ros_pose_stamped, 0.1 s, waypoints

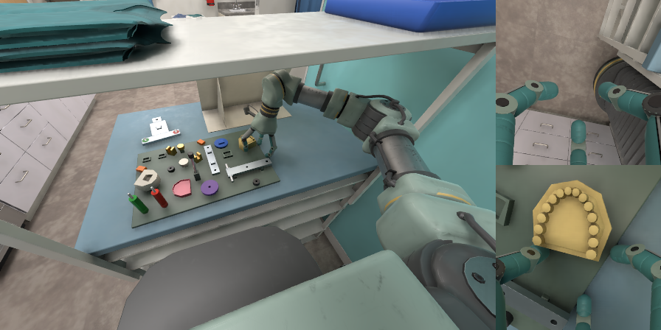R 552 -205 21, 0 23 -97, -2 -97 -23, 74, tips 0 -43 147, 37 25 146, -38 30 146. L 301 518 158, 0 0 -100, 72 -70 0, 50, tips 0 33 147, 29 -16 147, -29 -16 147. Base. Head -18 48. Camera 99 -26 465, 64 -20 -74, -30 -95 0
right_pose: {position: {x: 0.5524, y: -0.2048, z: 0.0214}, orientation: {x: -0.993, y: 0.008, z: 0.001, w: 0.115}}
right_gripper: {position: 0.0744}
right_thumb: {thumb_x: 0.0000, thumb_y: -0.0429, thumb_z: 0.1466}
right_index: {index_x: 0.0366, index_y: 0.0253, index_z: 0.1462}
right_middle: {middle_x: -0.0376, middle_y: 0.0303, middle_z: 0.1461}
left_pose: {position: {x: 0.3014, y: 0.5176, z: 0.1576}, orientation: {x: -0.921, y: -0.390, z: 0.000, w: 0.001}}
left_gripper: {position: 0.0499}
left_thumb: {thumb_x: 0.0000, thumb_y: 0.0329, thumb_z: 0.1466}
left_index: {index_x: 0.0286, index_y: -0.0164, index_z: 0.1467}
left_middle: {middle_x: -0.0286, middle_y: -0.0164, middle_z: 0.1467}
base: {forward: 0.0000, left: 0.0000, turn_left: 0.000}
head: {pan: -0.306, tilt: 0.835}

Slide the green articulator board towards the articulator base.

right_pose: {position: {x: 0.5528, y: -0.1705, z: 0.0171}, orientation: {x: -0.992, y: -0.011, z: 0.002, w: 0.123}}
right_gripper: {position: 0.0587}
right_thumb: {thumb_x: 0.0000, thumb_y: -0.0430, thumb_z: 0.1466}
right_index: {index_x: 0.0374, index_y: 0.0182, index_z: 0.1462}
right_middle: {middle_x: -0.0367, middle_y: 0.0113, middle_z: 0.1461}
left_pose: {position: {x: 0.3016, y: 0.5185, z: 0.1570}, orientation: {x: -0.921, y: -0.390, z: 0.001, w: -0.001}}
left_gripper: {position: 0.0496}
left_thumb: {thumb_x: 0.0000, thumb_y: 0.0328, thumb_z: 0.1466}
left_index: {index_x: 0.0285, index_y: -0.0162, index_z: 0.1470}
left_middle: {middle_x: -0.0284, middle_y: -0.0162, middle_z: 0.1470}
base: {forward: 0.0000, left: 0.0001, turn_left: 0.000}
